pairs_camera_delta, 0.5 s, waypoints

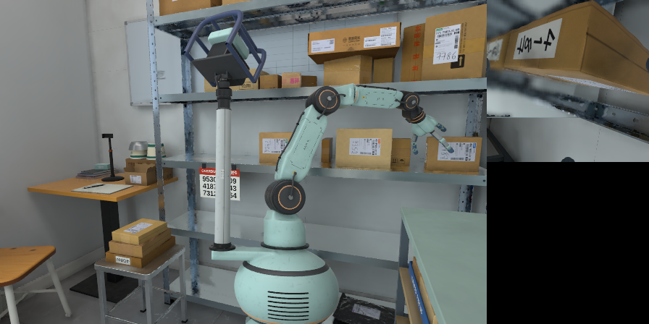R 806 -77 1248, 69 65 33, 67 -39 -63, 142, tips 0 -82 146, 71 41 147, -71 41 147. Base. Camera 1169, -2 -99 -15

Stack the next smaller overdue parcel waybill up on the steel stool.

position x=+42 y=-3 z=+7 rotation rx=-26.6 ry=-12.1 rz=-15.6 index index_x=+0 index_y=+0 index_z=+0 middle middle_x=+0 middle_y=+0 middle_z=+0 | base forward=+0 left=+0 turn_left=+0.0
